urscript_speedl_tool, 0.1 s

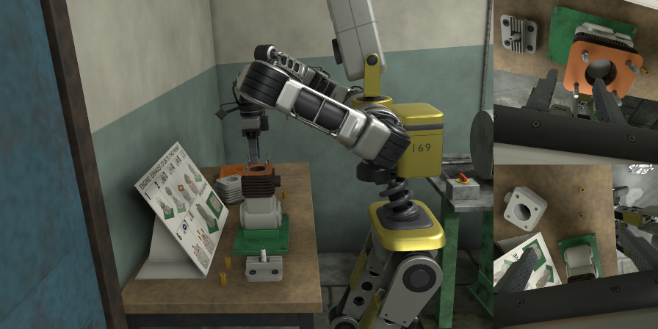R 54 303 1489, 0 100 0, 100 0 -10, 110. L -4 355 1203, 1 100 -1, 11 1 99, 48. Base. Camera 616, -2 30 95, 100 8 0

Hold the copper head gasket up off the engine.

speedl(in_tool([0.000, 0.000, 0.000, 0.00, 0.00, 0.00]), a=5) # right
rq_move(0) # right
speedl(in_tool([-0.003, 0.004, 0.055, 0.00, 0.00, 0.00]), a=5) # left
rq_move(145) # left
set_base([0.000, 0.000, 0.00])
